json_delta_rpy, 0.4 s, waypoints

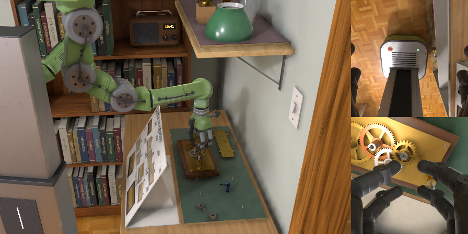R 269 -566 127, 0 0 -100, -79 -61 0, 19, tips 19 -18 147, 18 18 146, -18 17 146, -18 -17 147. L 458 -43 260, 0 0 -100, 0 -100 0, 126, tips 18 74 147, 18 -74 147, -18 -74 147, -18 74 147. Base. Camera -1007 -614 983, 86 10 -50, 11 -99 0

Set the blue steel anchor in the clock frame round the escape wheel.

{"right": {"position": {"x": -45.8, "y": -32.2, "z": 13.7}, "rotation": {"roll": 0.2, "pitch": 0.4, "yaw": -21.6}, "grip": 0.17, "thumb": {"thumb_x": 0.0, "thumb_y": -1.1, "thumb_z": 0.0}, "index": {"index_x": 0.0, "index_y": 1.4, "index_z": 0.0}, "middle": {"middle_x": 0.0, "middle_y": 1.2, "middle_z": 0.0}, "ring": {"ring_x": 0.0, "ring_y": -0.4, "ring_z": 0.0}}, "left": {"position": {"x": 0.0, "y": -0.1, "z": 0.0}, "rotation": {"roll": -0.1, "pitch": -0.1, "yaw": 0.0}}}
